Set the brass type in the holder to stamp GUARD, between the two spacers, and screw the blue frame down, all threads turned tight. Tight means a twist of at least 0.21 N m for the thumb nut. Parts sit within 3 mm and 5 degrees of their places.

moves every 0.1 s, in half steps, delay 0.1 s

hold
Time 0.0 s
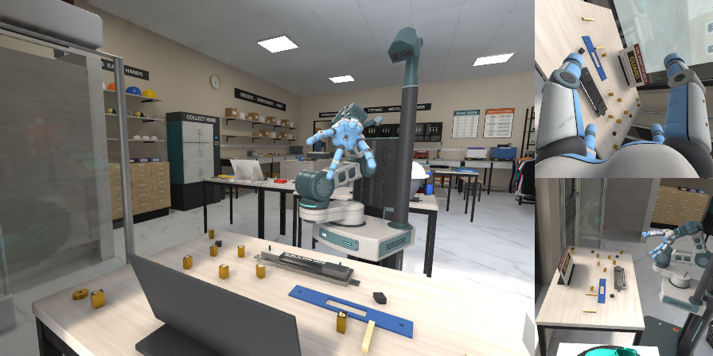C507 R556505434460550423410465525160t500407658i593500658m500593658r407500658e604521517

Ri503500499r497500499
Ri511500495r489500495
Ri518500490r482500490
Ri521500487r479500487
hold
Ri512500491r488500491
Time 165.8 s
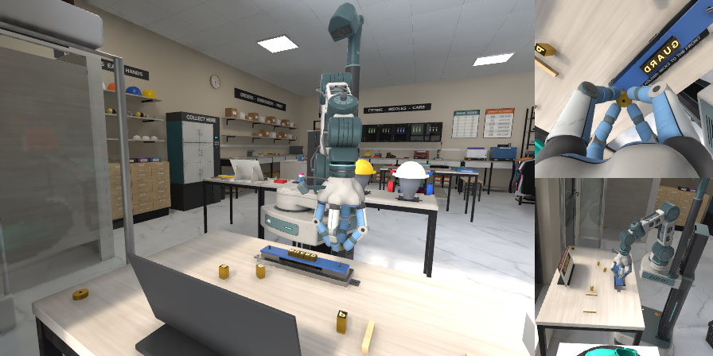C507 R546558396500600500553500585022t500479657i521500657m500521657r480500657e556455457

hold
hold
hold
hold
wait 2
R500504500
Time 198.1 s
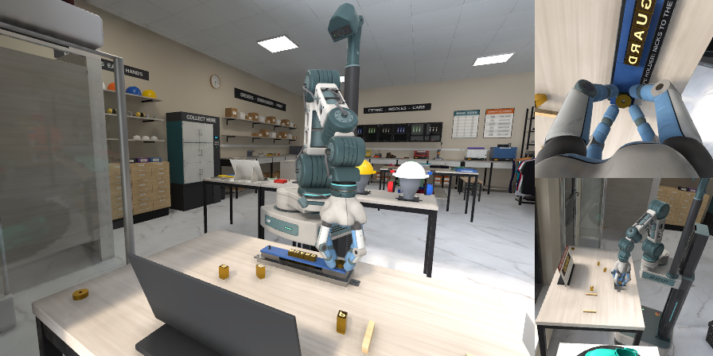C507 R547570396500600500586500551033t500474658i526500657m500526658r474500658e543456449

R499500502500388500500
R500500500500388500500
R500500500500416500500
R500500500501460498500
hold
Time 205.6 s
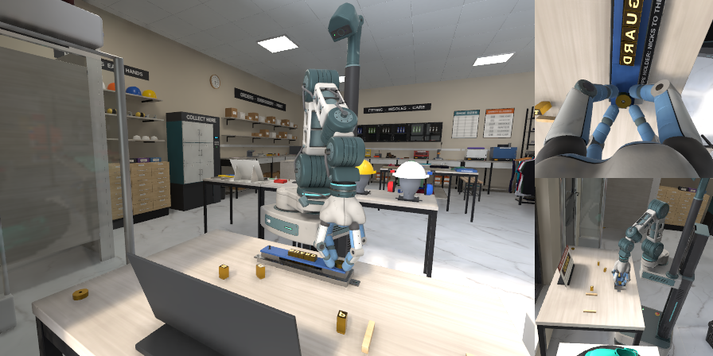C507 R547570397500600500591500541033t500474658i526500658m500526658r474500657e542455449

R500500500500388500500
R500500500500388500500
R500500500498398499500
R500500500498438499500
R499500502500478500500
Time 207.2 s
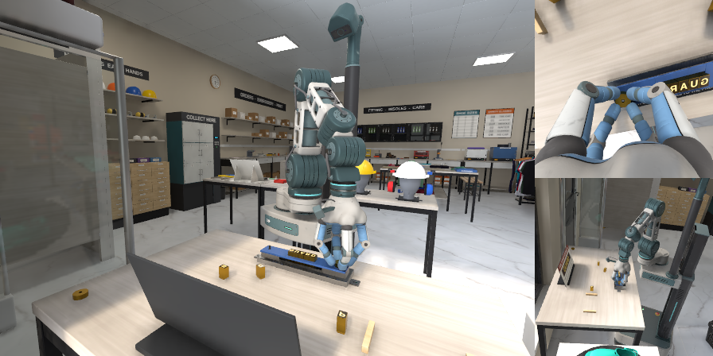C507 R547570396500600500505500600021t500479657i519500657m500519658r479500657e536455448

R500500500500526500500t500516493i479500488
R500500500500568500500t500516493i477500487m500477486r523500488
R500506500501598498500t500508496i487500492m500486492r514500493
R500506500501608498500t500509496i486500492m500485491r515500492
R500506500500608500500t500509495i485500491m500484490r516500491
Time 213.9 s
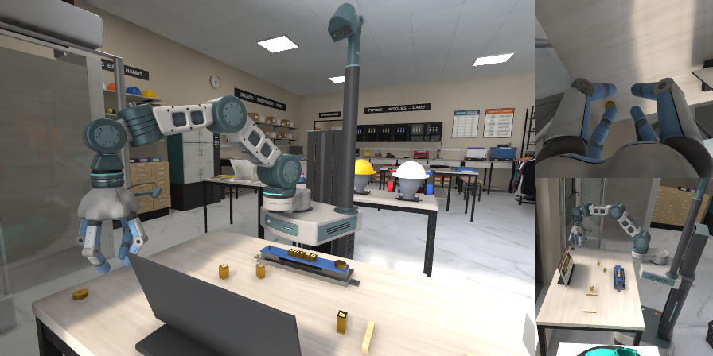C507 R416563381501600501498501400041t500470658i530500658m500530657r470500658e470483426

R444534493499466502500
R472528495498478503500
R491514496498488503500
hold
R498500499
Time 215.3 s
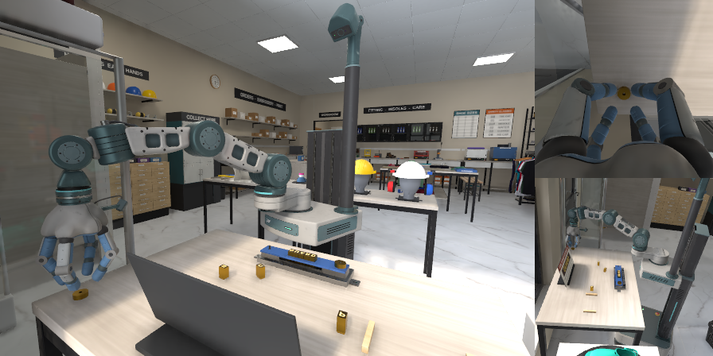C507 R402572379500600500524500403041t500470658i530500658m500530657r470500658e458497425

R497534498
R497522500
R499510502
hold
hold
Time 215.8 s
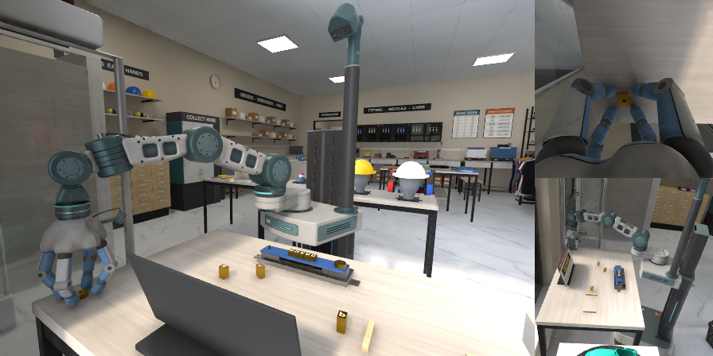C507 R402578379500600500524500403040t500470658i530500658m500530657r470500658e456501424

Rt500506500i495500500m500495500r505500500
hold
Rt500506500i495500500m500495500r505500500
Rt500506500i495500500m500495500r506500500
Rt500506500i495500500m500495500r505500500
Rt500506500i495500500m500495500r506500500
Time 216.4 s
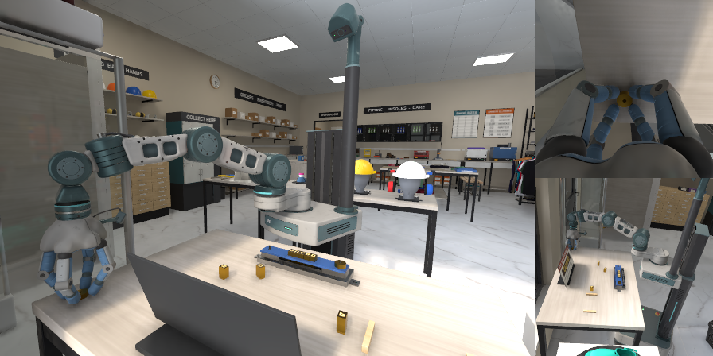C507 R402578379500600500524500403028t500477658i524500658m500524657r476500658e456501424

Rt500501500i499500500m500500499r506500500
Rt500504498i496500498m500496498r504500498
Rt500507497i491500496m500491496r508500496
Rt500508496i489500495m500489496r509500495
hold
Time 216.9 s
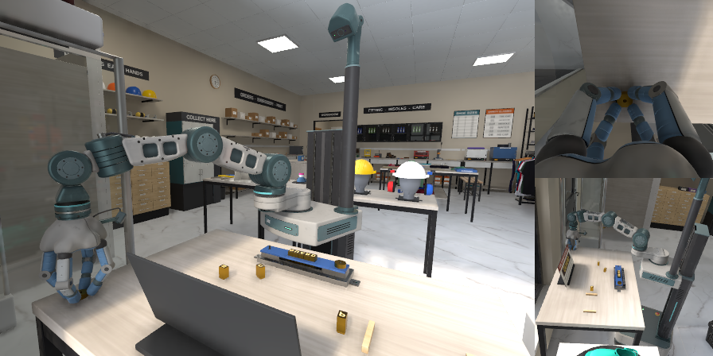C507 R402578379500600500524500403023t500480658i522500658m500523657r480500658e456501424

hold
R500490500
R500474500
R500448500500492500500
R508426503500480500500
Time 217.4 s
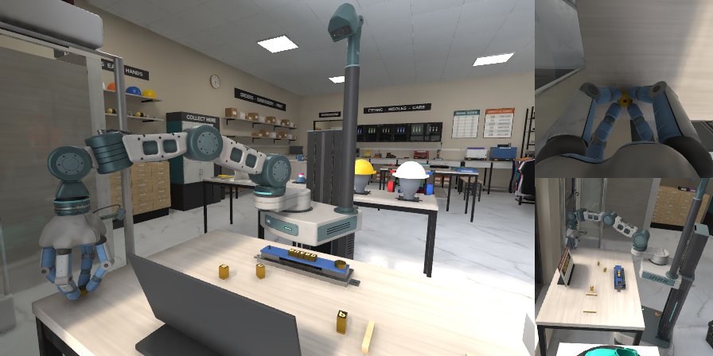C507 R402575379500600500525500403022t500481657i522500658m500522658r480500657e456500425

R532416513500464500500
R563422525501452498500e562404516
R591450537500446500500e586394524
R607480546502446501500
R614498550503444500500
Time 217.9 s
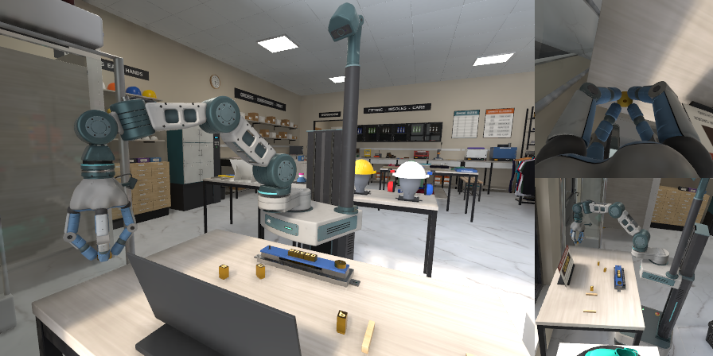C507 R416558384500600499559499419022t500481657i522500658m500522658r480500657e468481429

R615500549503444500500
R615500549501444498500
R616500550501444498500
R616500550503444500500t500506498i490501496m501489495r508501496
R615500549503444500500
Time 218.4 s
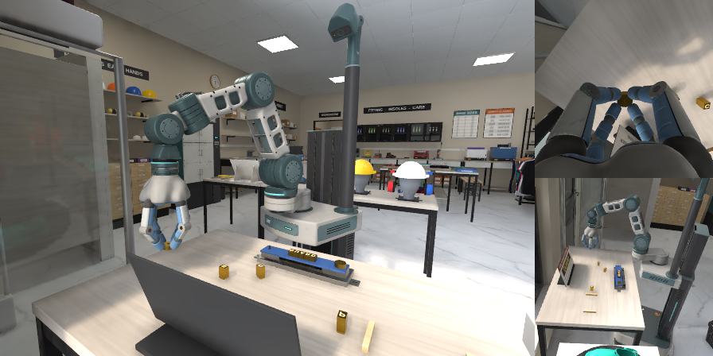C507 R446558397500600499591500458022t500481657i522500658m500522658r480500657e492462440

R616500547501444498500
R615500549501444498500e586480551
R615500549503444500500
R618500548503444500500
R615500549504444498500
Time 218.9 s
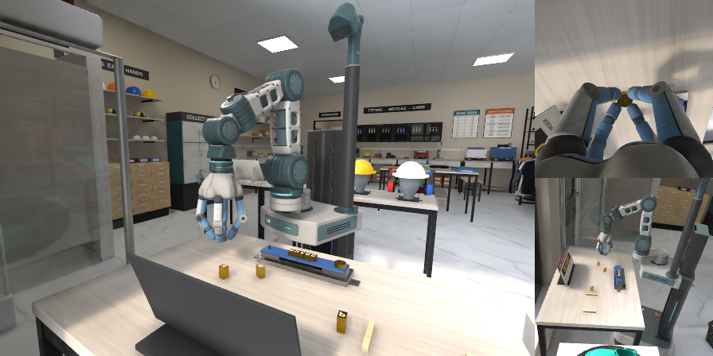C507 R476558410499600499600501508022t500481658i522500658m500522657r480500657e516455454

R609500547502446497500e588510562
R590500539501452498500e600508529
R573500529501458498500t500506497i490501495m501490495r508501496e598502500
R556500525503462500500i490501495m501490495r508501496e579498495
R541500519503470500500i490501495m501490495r508501496e554500499
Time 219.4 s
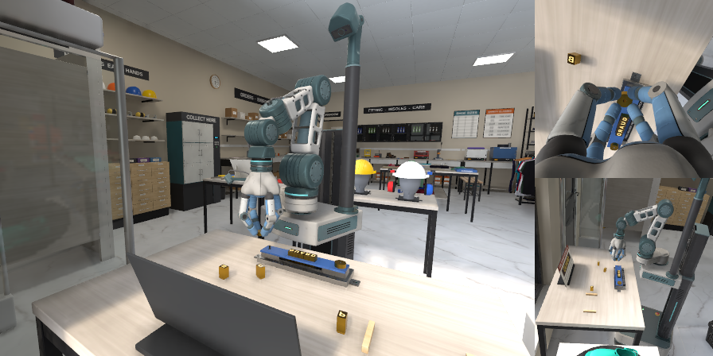C507 R500558420500600499586500550022t500481658i521500657m500522657r480500657e540456466

R526498511503478500500i490501495m501490495r508501496e533500501
R512498504i490501496m501490496r508501497
Ri490501496m501490496r508501496
hold
Ri490501495m501489495r508501496
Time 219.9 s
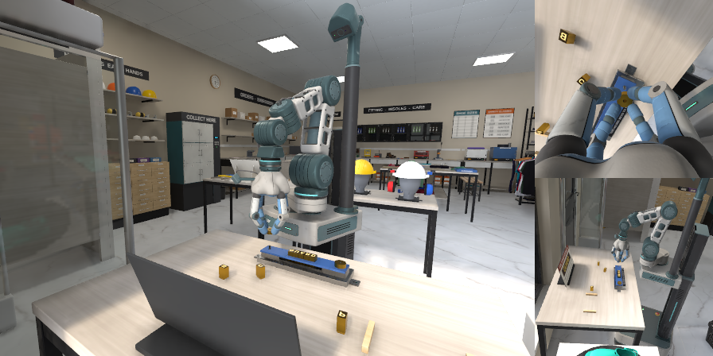C507 R504558422500600500579500561022t500481658i521500657m500522657r480500657e548456466

Ri490501496m501489496r508501497
Ri490501496m501489496r508501497
Ri490501496m501490496r508501497
Ri490501495m501489495r508501496
Ri490501495m501489495r508501496
Ri490501495m501489495r508501496
Ri490501495m501490495r508501496
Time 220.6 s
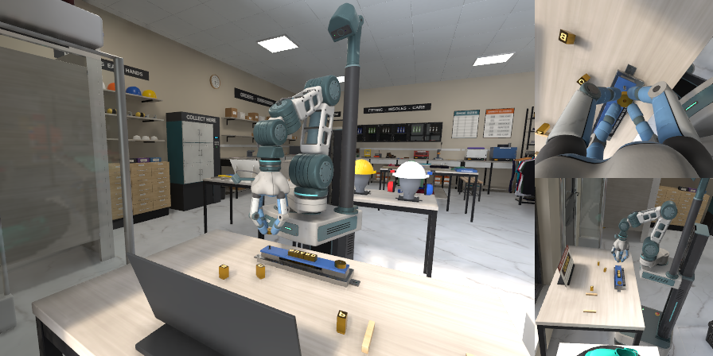C507 R504558422500600500579499561022t500481658i521500657m500522657r480500657e548456466

Ri490501496m501490496r508501497
R500502500i490501496m501490496r508501497
R501508498i490501496m501490496r508501497
R501512498i490501495m501489495r508501496
R500508500i490501495m501489495r508501496
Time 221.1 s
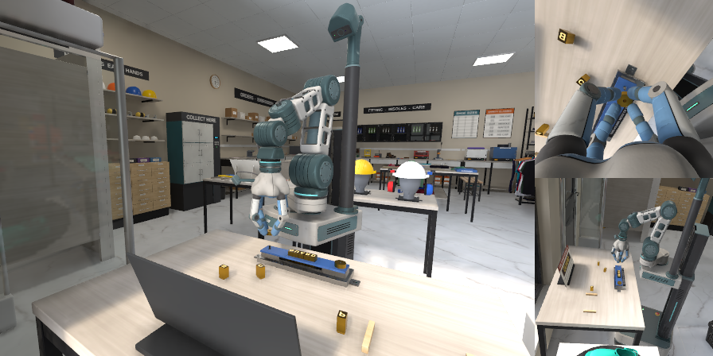C507 R505559422500600500579499561022t500481658i521500657m500522658r480500657e548456466

Ri490501495m501489495r508501496
R498500499i490501495m501489495r508501496
Ri490501496m501489496r508501497
Ri490501496m501490496r508501497
Ri490501496m501489495r508501497
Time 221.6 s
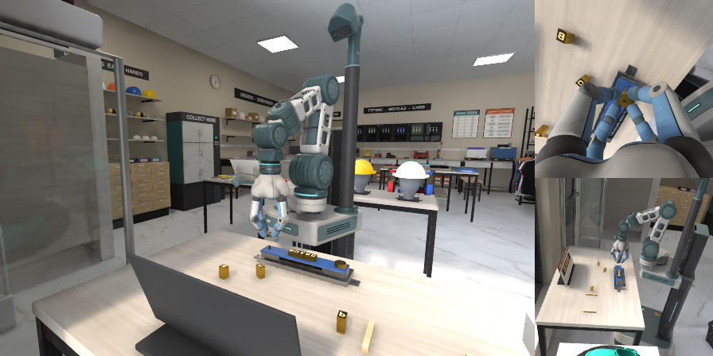C507 R504560422500600500579499561022t500481658i521500657m500522658r480500657e547456465

Ri490501496m501489495r508501497
R500492500i490502496m501489495r508502497
R502482501i490502496m501489495r508502496
R502470501i490502496m501489495r508502496
R499460502i490502496m501489495r508502496
R499462502i490502496m501489495r508502497
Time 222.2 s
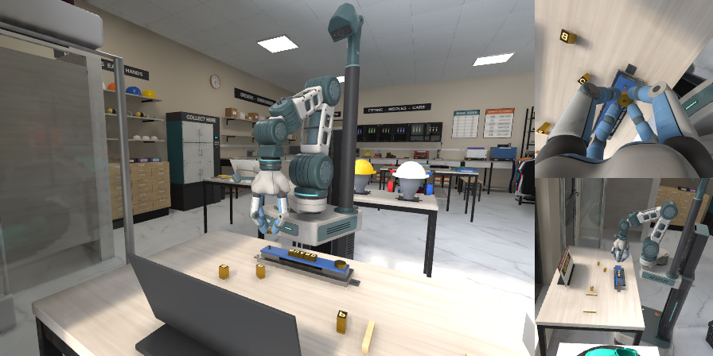C507 R505555422500600500579500561022t500481658i521500658m500522658r480500657e550457468

R500470500500500500500i490502495m501489495r508502497
R500482500i490502495m501489495r508502497
R500492500i490502495m501489495r508502496
Ri490502496m501489495r508502496
Ri490502496m501489495r508502496
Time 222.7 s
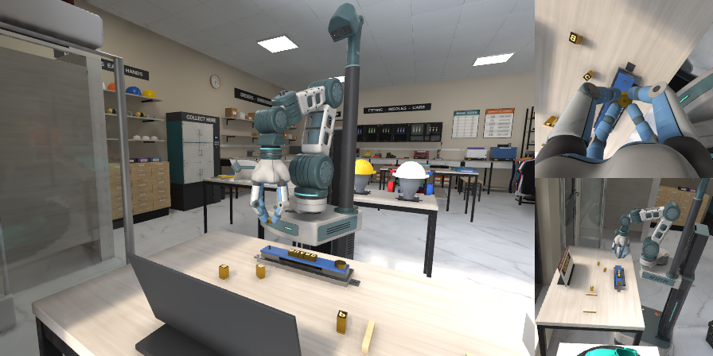C507 R505550422500600500579500561022t500481658i521500657m500522658r480500658e551457470

Ri490502496m501489495r508502497
Ri490502496m501489495r508502497
Ri490502496m501489495r508502497
Ri490502495m501489495r508502496
Ri490502495m501489495r508502496
Rt500505498i490502495m501489495r508502496
Ri490502496m501489495r508502497
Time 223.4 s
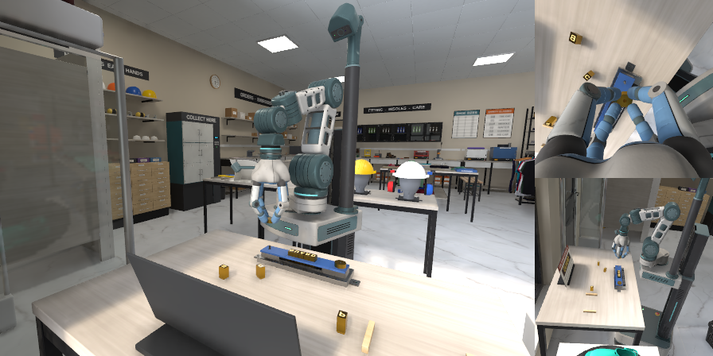C507 R505550422500600500579500561022t500481658i521500657m500522658r480500657e551457470

Ri490502496m501489495r508502497
Ri490502496m501489495r508502497
R500504500i490502495m501489494r508502496
R500510500i490502496m501489495r508502496
R500518500i490502495m501489495r508502496
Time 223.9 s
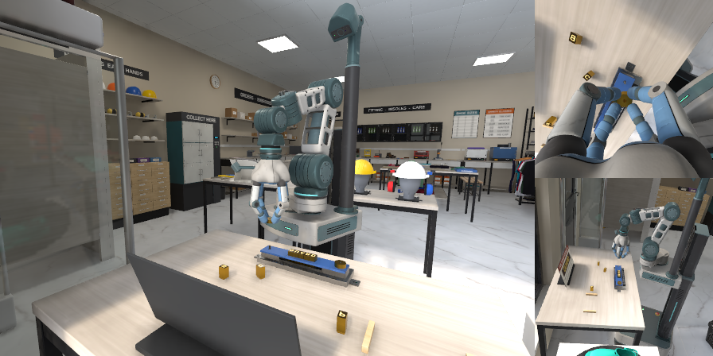C507 R505550422500600500579500561022t500480658i521500657m500522657r480500658e551457470

R500524500i490502495m501490495r508502496
R500528500i490502495m501490495r508502496
R500526500i490502495m501490495r508502496
R500522500i490502496m501489496r508502497
R500516500i490502496m501489496r508502497
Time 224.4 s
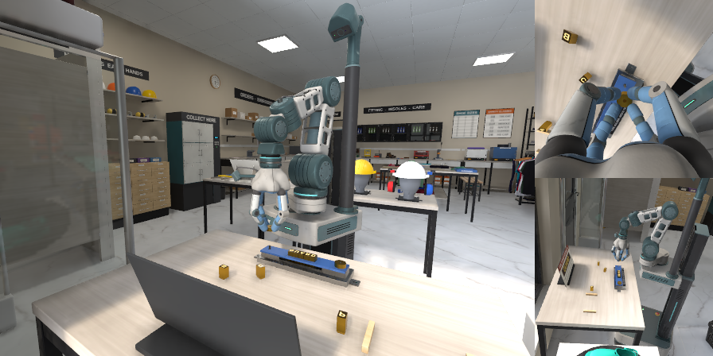C507 R505556422500600500579500561022t500480658i521500657m500522657r480500657e549457467

R499510502i490502496m501489496r508502497
R497506500i490502496m501489495r508502497e501496491
R500506500i490502495m502489494r508502496
R501506498i490502495m502489494r508502496
Ri490502495m502490495r508502496
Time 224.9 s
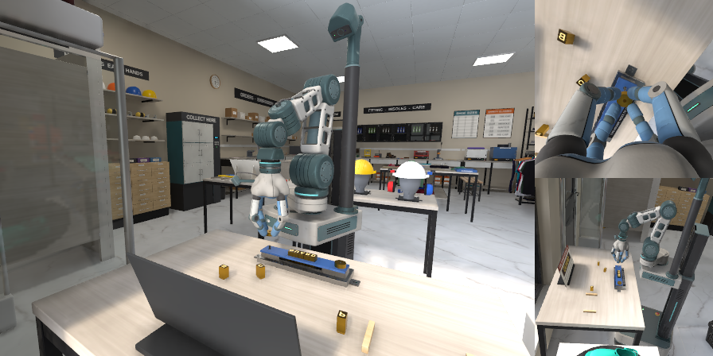C507 R505559422500600500579500561022t500480658i521500657m500522657r480500658e548456465

Ri490502496m502490496r508502497
Ri490502496m502490496r508502497
Ri490502496m502489496r508502497
Ri490502496m502489495r508502496
R499496502i490502496m502489495r508502496
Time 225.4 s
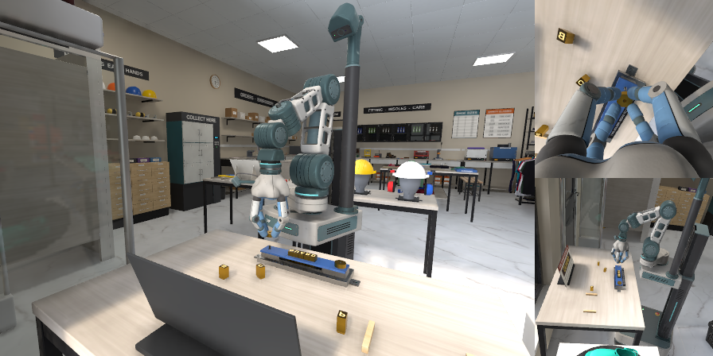C507 R505560422500600500579500561022t500480658i521500657m500522657r480500658e547456465

R499488502i490502496m502489495r508502496
R500476500i490502495m502489495r508502496
R500464500i490502495m502489495r508502496
R500460500i490502495m502489495r508502496
R500466500i490502496m502490496r508502497
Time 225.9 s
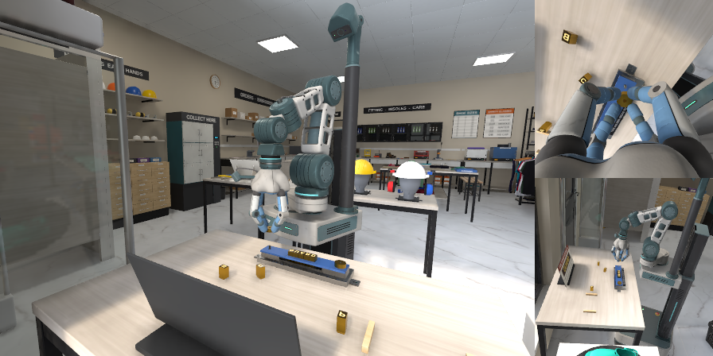C507 R505555422500600500579500561022t500480658i521500657m500522657r480500657e550456467

R500476500i490502496m502490496r508502497
R500486500i490502495m502489495r508502496
Ri490502496m502489495r508502497
Ri490502496m502489495r508502497
Ri490502496m502489495r508502497
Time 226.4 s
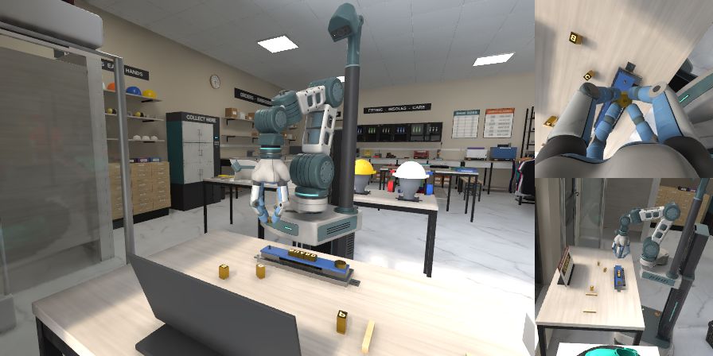C507 R505549422500600500579500561022t500480658i521500657m500522657r480500657e552457469

Ri490502495m502489495r508502496
Ri490502495m502489495r508502496
Ri490502496m502489495r508502496
Ri490502496m502489495r508502496
Ri490502496m502489495r508502497
Ri490502495m502489495r508502496
Ri490502495m502489495r508502496
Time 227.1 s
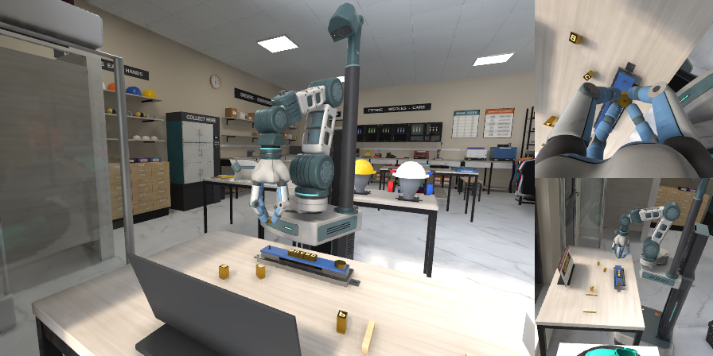C507 R505550422500600500579500561022t500480658i521500658m500522657r480500657e552457469

Ri490502496m502489495r508502497
R500502500i490502496m502489495r508502497
R499506502i490502496m502489495r508502497
R499514502i490502495m502489495r508502496
R499522502i490502495m502489495r508502496
R500526500i490502495m502489495r508502496
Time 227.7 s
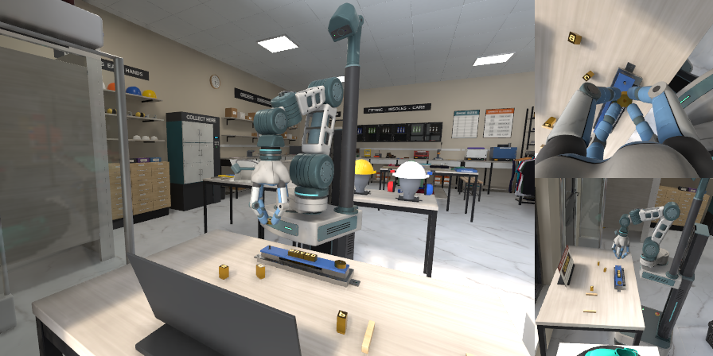C507 R504551422500600500579500561022t500480658i521500657m500522657r480500657e551457469

R500526500i490502496m502489495r508502497
R500526500i490502496m502489495r508502497
R500520500i490502496m502489495r508502497
R500512500i490502495m502489495r508502496
R500508500i490502495m502489495r508502496
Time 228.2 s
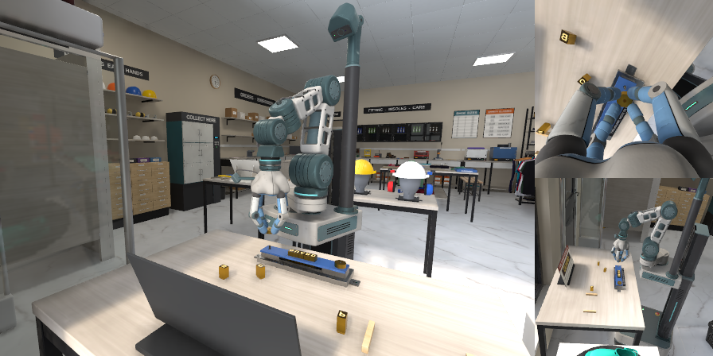C507 R504558422500600500579500561022t500480658i521500657m500522657r480500658e548456466

R500506500i490502496m502489495r508502496
R500506500i490502496m502489495r508502497
R500504500i490502496m502489495r508502497
Ri490502496m502489495r508502497
Ri490502495m502489495r508502496
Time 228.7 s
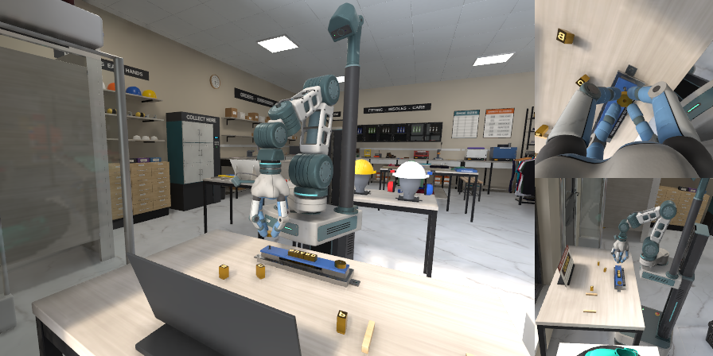C507 R504559422500600500579500561022t500480658i521500657m500522657r480500657e547456466

Ri490502495m502489495r508502496
Ri490502495m502489495r508502496
Ri490502496m502489495r508502496
Ri490501496m502489495r508502497
Ri490501496m502489495r508502497
Ri490502496m502489495r508502497
Ri490501495m502489495r508502496
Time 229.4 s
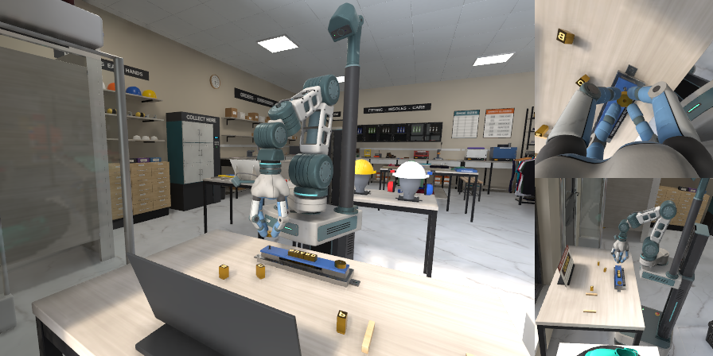C507 R504559422500600500579500561022t500480658i521500657m500522657r480500657e547456466

Ri490501495m502489495r508502496
Ri490501495m502489495r508502496
Ri490501496m502489495r508502497
Ri490501496m502489495r508501497
R499492502i490501496m502489495r508501497
R499484502i490501496m502489495r508501496
R499470502i490501496m502489495r508501496
R500460503i490501496m502489495r508501496
R502462501i490501495m502489495r508501496
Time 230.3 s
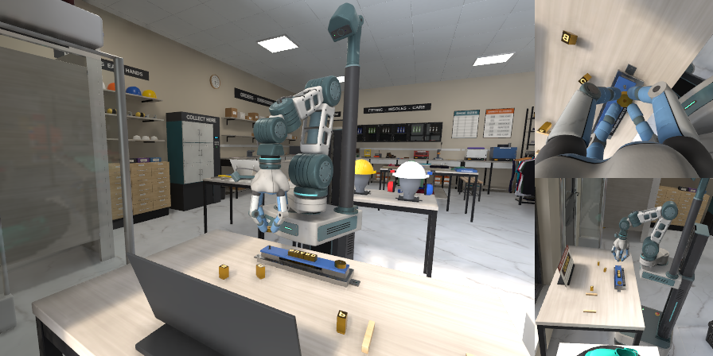C507 R504555422500600500579500561022t500480658i521500658m500522657r480500657e549456467

R500470500i490501495m502489495r508501496
R500482500i490501495m502489495r508501496
Ri490501496m502489495r508501497
R500498500i490501496m502489495r508501497
Ri490501496m502489495r508501497
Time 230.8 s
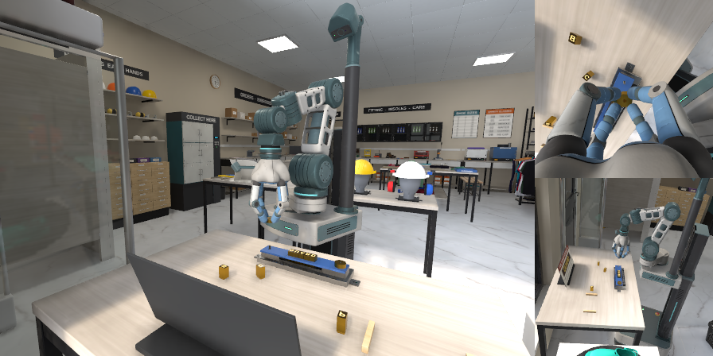C507 R504550422500600500579500561022t500480658i521500657m500522657r480500657e552457470

Ri490501496m502489495r508501497
Ri490501495m502489495r508501496
Ri490501495m502489495r508501496
Ri490501495m502489495r508501496
Ri490501496m502489495r508501497
R498500499i490501496m502489495r508501497
Ri490501496m502489495r508501497
R500500500i490501496m502489495r508501497
Ri490501495m502489495r508501496
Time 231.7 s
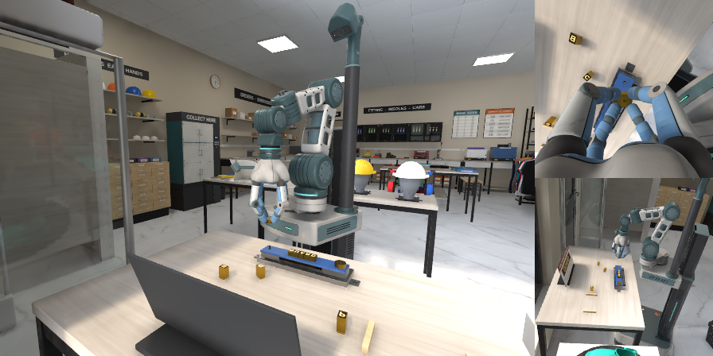C507 R504550422500600500579500561022t500480658i521500657m500522657r480500658e551457470

Ri490501495m502489495r508501496
Ri490501495m502489495r508501496
Ri490501496m502489495r508501496
Ri490501496m502489495r508501497
Ri490501496m502489495r508501497
Ri490501496m502489495r508501497
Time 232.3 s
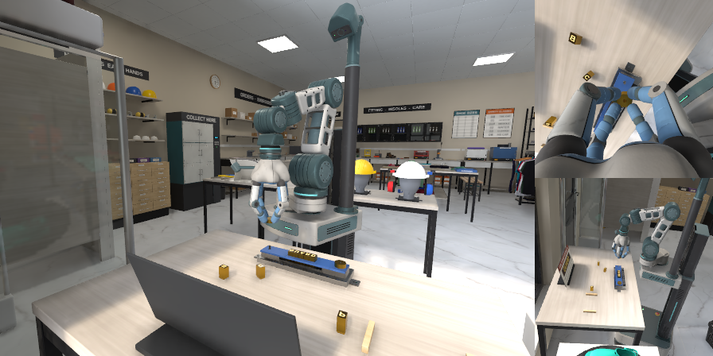C507 R504550422500600500579500561022t500480658i521500657m500522657r480500657e551457470

Ri490501496m502489495r508501496
Ri490501495m502489495r508501496
R501504498i490501495m502489495r508501496
R501510498i490501496m502489495r508501497
R503518500i490501496m502489495r508501497
